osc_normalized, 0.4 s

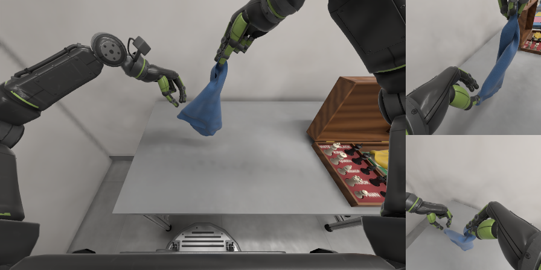R 483 -48 396, -2 48 -88, 100 6 1, 0, tips 12 40 125, 24 45 124, 5 50 126, -10 43 56, -22 42 51. L 501 83 252, -23 -36 -91, -84 55 -1, 14, tips 15 -32 124, 24 -61 125, 7 -61 125, -10 -41 64, -21 -39 59. Base. Head 0 49. Camera 101 0 530, 66 0 -75, 0 -100 0

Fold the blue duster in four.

[0.000, -0.002, 0.000, 0.000, 0.000, 0.000, 1.00, 0.000, 0.000, 0.000, 0.000, 0.000, 0.000, 0.000, 0.000, 0.000, 0.000, 0.000, 0.000, 0.000, 0.000, 0.000, -0.015, 0.127, 0.002, -0.099, 0.066, 0.092, 0.24, -0.002, 0.040, 0.002, 0.001, -0.046, 0.000, 0.001, -0.043, 0.001, 0.000, 0.006, 0.007, 0.000, 0.000, 0.000, 0.000, 0.000, 0.000, 0.000, 0.000]
